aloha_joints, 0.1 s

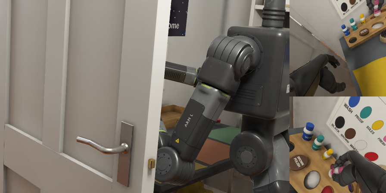R joints 59 17 -55 69 33 -67 32, 637 -101 95, 0 -1 -100, 99 15 0, 18, tips 15 27 124, 24 56 125, 6 65 126, -10 43 56, -22 42 51. L joints 12 18 -10 126 9 -98 22, 418 221 101, 0 0 -100, -100 -7 0, 57, tips 15 -11 124, 24 -83 125, 6 -83 126, -10 -40 66, -21 -39 60. Torso joints 350. Base. Camera -520 1343 537, 57 -80 -20, -80 -59 8
[0.206, 0.320, -0.178, 2.208, 0.163, -1.709, 0.383, 0.59, 0.015, -0.011, 0.124, 0.024, -0.083, 0.125, 0.006, -0.083, 0.126, -0.010, -0.040, 0.066, -0.021, -0.039, 0.060, 1.028, 0.300, -0.952, 1.196, 0.573, -1.177, 0.560, 0.19, 0.015, 0.027, 0.124, 0.024, 0.056, 0.125, 0.006, 0.065, 0.126, -0.010, 0.043, 0.056, -0.022, 0.042, 0.051, 0.350, 0.000, 0.000, 0.000]

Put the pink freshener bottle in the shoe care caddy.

[0.204, 0.320, -0.178, 2.208, 0.163, -1.708, 0.383, 0.59, 0.015, -0.011, 0.124, 0.024, -0.083, 0.125, 0.006, -0.083, 0.126, -0.010, -0.040, 0.066, -0.021, -0.039, 0.060, 1.074, 0.237, -0.953, 1.026, 0.586, -1.098, 0.498, 0.04, 0.016, 0.044, 0.120, 0.023, 0.051, 0.123, 0.006, 0.054, 0.122, -0.010, 0.042, 0.056, -0.021, 0.042, 0.052, 0.351, 0.000, 0.000, 0.000]
